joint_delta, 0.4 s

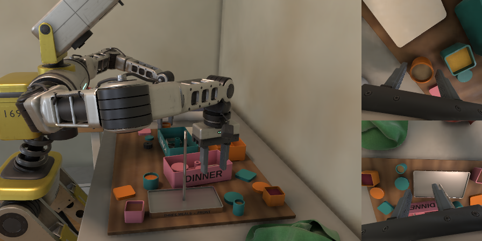R joints 111 50 -110 98 -77 85 121, 460 -246 924, 0 0 -100, -97 -26 0, 45. L joints 97 72 -109 110 -92 78 -7, 394 345 825, 0 0 -100, -71 -71 0, 63. Torso joints 335. Base. Camera 260 -951 1310, 15 93 -34, 99 -15 2

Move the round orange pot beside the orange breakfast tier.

L499501500500499498500497 B500500500
